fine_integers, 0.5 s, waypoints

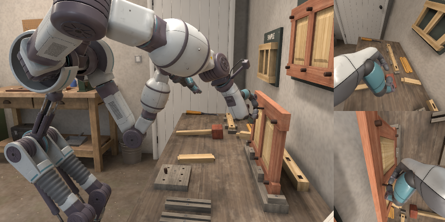R 870 -99 263, 64 73 -25, 1 -34 -94, 0, tips 25 42 135, 27 69 136, 9 56 78. L 646 302 259, 73 -13 -68, -2 -98 18, 12, tips 24 -35 133, 26 -81 136, 9 -54 93. Base. Camera 709 -1045 466, -18 96 -22, 98 18 -2
86984,-9904,26269,-18215,4528,-6680,0,2550,4238,13463,2722,6866,13607,879,5578,7827,64614,30192,25869,27290,839,11754,1176,2409,-3525,13313,2580,-8065,13551,861,-5416,9285,0,0,0

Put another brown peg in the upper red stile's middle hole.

87524,-9957,26403,-18334,4580,-6601,43,2677,5437,12870,2925,5866,13018,891,5513,7889,64611,30226,25854,27284,838,11749,1155,2461,-3568,13281,2556,-8091,13613,862,-5439,9223,-16,15,1
